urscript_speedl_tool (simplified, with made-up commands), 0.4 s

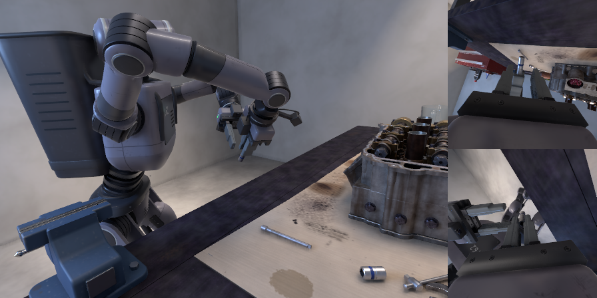R 50 209 698, -26 78 57, 21 62 -76, 13. L 38 207 753, 15 62 -77, 95 11 28, 38. Camera 358, -1 28 96, 100 5 0

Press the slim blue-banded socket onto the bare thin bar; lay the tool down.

right: speedl(in_tool([0.001, -0.001, 0.000, 0.00, 0.00, 0.00]), a=5)
right: rq_move(255)
left: speedl(in_tool([-0.001, -0.004, 0.013, 0.00, 0.00, 0.00]), a=5)
left: rq_move(152)
